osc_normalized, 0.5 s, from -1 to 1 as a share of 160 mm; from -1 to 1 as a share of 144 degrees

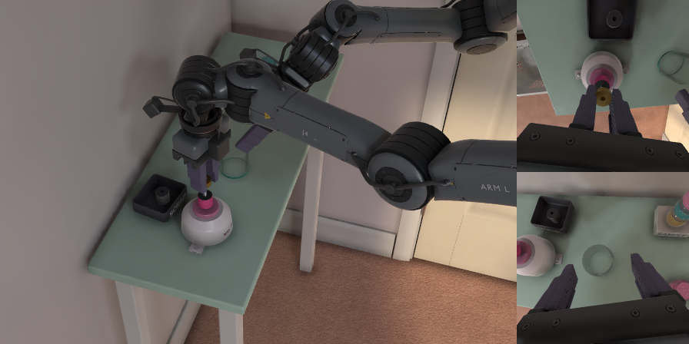R 589 -192 98, 56 8 -83, 14 -99 0, 79. L 629 -25 125, 0 0 -100, -41 -91 0, 22. Base. Camera 374 882 1094, 12 -69 -71, -98 -18 1

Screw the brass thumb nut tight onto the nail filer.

[0.000, 0.000, 0.000, 0.000, 0.000, 0.000, -0.68, 0.001, -0.004, -0.028, 0.000, 0.000, 0.000, 1.00, 0.000, 0.000, 0.000]
